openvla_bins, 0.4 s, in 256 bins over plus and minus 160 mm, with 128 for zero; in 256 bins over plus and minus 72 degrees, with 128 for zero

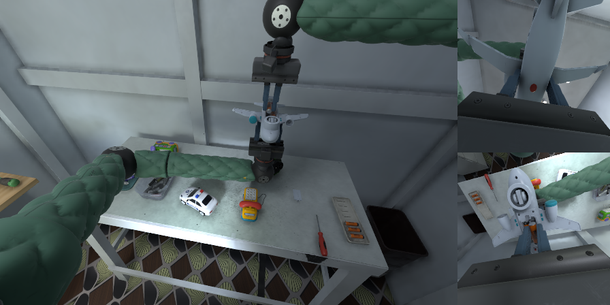R 116 -133 526, 0 75 66, -99 -11 13, 13. L 123 -89 558, 0 -77 -64, -99 -10 13, 51. Base. Head 9 39. Camera 684, 0 -77 -64

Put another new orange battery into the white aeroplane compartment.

129 128 127 128 128 128 24 129 128 127 128 128 128 96 128 128 128 128 128
